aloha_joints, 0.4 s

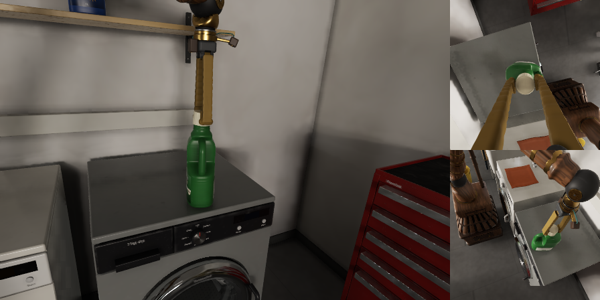R joints -32 28 76 0 77 -141, 796 480 286, 0 0 -100, -13 -99 0, 57. Camera 477 -267 457, 45 83 -33, 89 -46 6
[-0.554, 0.480, 1.322, 0.002, 1.341, -2.461, 0.40]

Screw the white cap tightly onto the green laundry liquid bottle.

[-0.554, 0.479, 1.328, 0.001, 1.333, -2.460, 0.22]
